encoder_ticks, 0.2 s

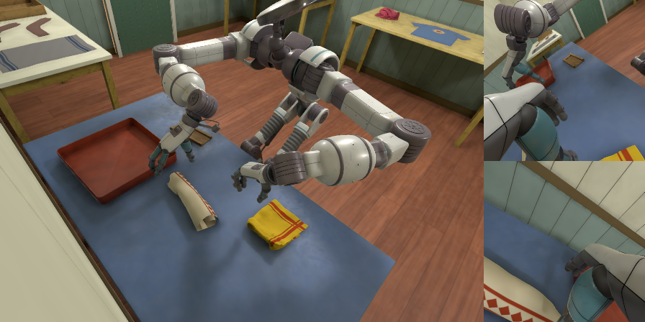R joints 124 12 -85 95 48 -92 84, 799 164 121, 8 -2 -100, 99 -7 8, 119, tips 21 -14 152, 30 130 154, 6 131 154. L joints 139 79 -101 100 126 -72 -65, 647 428 118, 3 -2 -100, -17 99 -3, 60, tips 21 -18 153, 30 -98 155, 6 -98 154. Torso joints 293. Base. Camera 1109 855 877, -49 -52 -70, -77 63 8
3463,2186,1084,3126,2589,1003,3000,119,21,-14,152,30,130,154,6,131,154,3629,2950,899,3191,3487,1229,1311,60,21,-18,153,30,-98,155,6,-98,154,293,0,0,2048

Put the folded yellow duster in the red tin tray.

3467,2115,1079,3066,2585,996,3014,119,21,-13,152,30,129,154,6,131,154,3620,2971,897,3166,3493,1185,1247,60,21,-18,153,30,-98,154,6,-99,154,293,0,0,2048
